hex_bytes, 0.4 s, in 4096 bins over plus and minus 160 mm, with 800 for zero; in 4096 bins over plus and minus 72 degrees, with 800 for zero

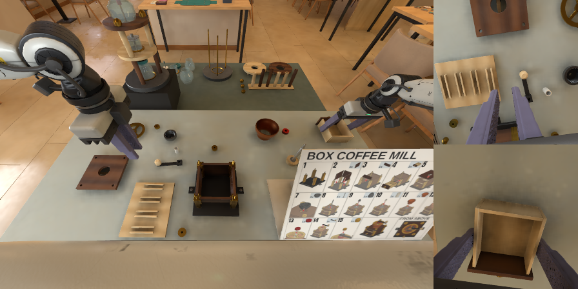R 522 508 450, 0 97 24, -100 0 1, 97. L -231 360 237, 0 100 0, 1 0 100, 22. Base. Head 0 54. Camera 538, 0 81 58, 100 0 0

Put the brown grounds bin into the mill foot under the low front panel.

7E183D7547F67FF7D65D4800800800800800800D3F800800800800800
